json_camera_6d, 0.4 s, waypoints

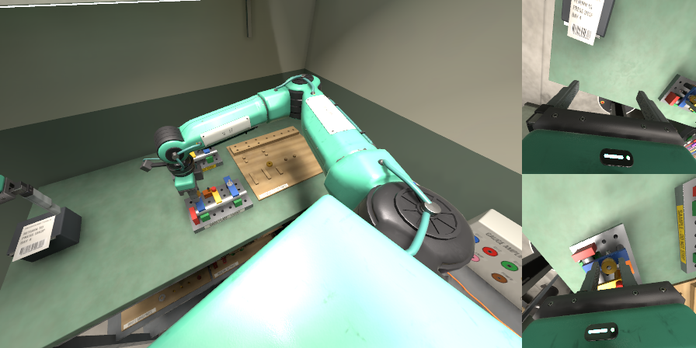R -219 66 582, -1 66 75, -27 -73 63, 36. L -511 108 365, 0 66 75, 77 -48 43, 110. Base. Head -40 48. Camera 1439, 0 -66 -75
{"right": {"position": [-0.219, 0.066, 0.582], "rotation": [-0.962, 0.201, -0.184, -0.272, -0.725, 0.633], "gripper": 0.036}, "left": {"position": [-0.511, 0.108, 0.365], "rotation": [-0.641, -0.575, 0.509, 0.768, -0.478, 0.426], "gripper": 0.110}, "base": [0.000, 0.000, 0.000], "head": [-0.695, 0.843]}

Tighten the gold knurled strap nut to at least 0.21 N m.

{"right": {"position": [-0.219, 0.065, 0.583], "rotation": [-0.957, 0.217, -0.195, -0.291, -0.722, 0.628], "gripper": 0.000}, "left": {"position": [-0.511, 0.108, 0.365], "rotation": [-0.641, -0.575, 0.509, 0.768, -0.478, 0.426], "gripper": 0.110}, "base": [0.000, 0.000, 0.000], "head": [-0.694, 0.843]}
